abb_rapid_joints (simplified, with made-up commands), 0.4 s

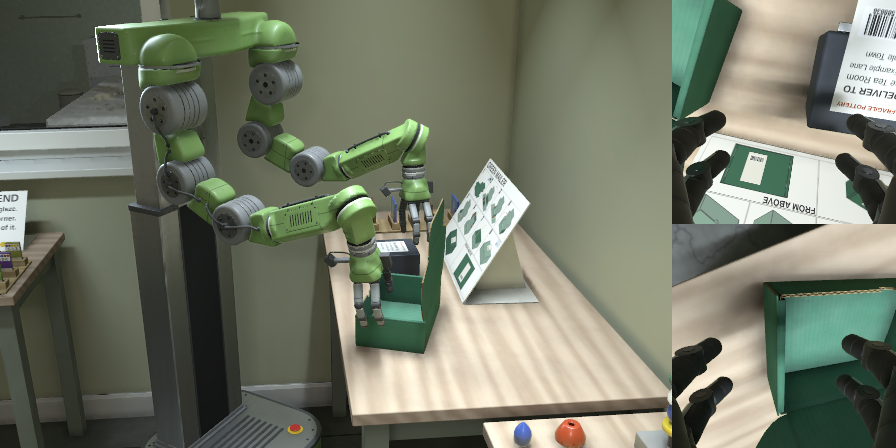R joints 2 6 47 58 70 -137 -50, 566 -136 893, 6 30 -95, -29 92 27, 95, tips 18 -57 147, 18 54 147, -18 53 147, -18 -53 147. L joints 6 -20 75 62 62 -146 6, 491 224 925, 9 -4 -99, -67 74 -9, 96, tips 18 57 146, 18 -54 146, -18 -54 146, -18 53 146. Torso joints 710. Base. Camera 1237 -1398 1599, -49 80 -34, 86 52 -2
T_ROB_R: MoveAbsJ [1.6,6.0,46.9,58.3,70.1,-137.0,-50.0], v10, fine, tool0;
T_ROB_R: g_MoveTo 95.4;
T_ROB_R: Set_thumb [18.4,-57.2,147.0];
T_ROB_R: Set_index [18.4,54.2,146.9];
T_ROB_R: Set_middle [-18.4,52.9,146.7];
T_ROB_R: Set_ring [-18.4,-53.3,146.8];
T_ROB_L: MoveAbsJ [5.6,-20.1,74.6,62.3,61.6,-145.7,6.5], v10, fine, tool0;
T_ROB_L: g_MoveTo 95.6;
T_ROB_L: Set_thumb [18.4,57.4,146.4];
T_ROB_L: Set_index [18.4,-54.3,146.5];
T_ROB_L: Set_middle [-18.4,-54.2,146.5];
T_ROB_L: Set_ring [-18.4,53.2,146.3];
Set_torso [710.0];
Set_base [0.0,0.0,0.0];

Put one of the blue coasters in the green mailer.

T_ROB_R: MoveAbsJ [1.7,5.9,47.1,58.3,70.3,-137.2,-49.9], v10, fine, tool0;
T_ROB_R: g_MoveTo 68.1;
T_ROB_R: Set_thumb [18.4,-44.6,146.9];
T_ROB_R: Set_index [18.4,36.6,146.9];
T_ROB_R: Set_middle [-18.4,33.8,146.6];
T_ROB_R: Set_ring [-18.4,-34.5,146.8];
T_ROB_L: MoveAbsJ [24.3,-20.5,75.6,61.8,64.5,-147.6,11.7], v400, fine, tool0;
T_ROB_L: g_MoveTo 67.2;
T_ROB_L: Set_thumb [18.4,44.9,146.6];
T_ROB_L: Set_index [18.4,-35.1,146.7];
T_ROB_L: Set_middle [-18.4,-35.0,146.7];
T_ROB_L: Set_ring [-18.4,34.1,146.5];
Set_base [0.2,0.0,0.0];
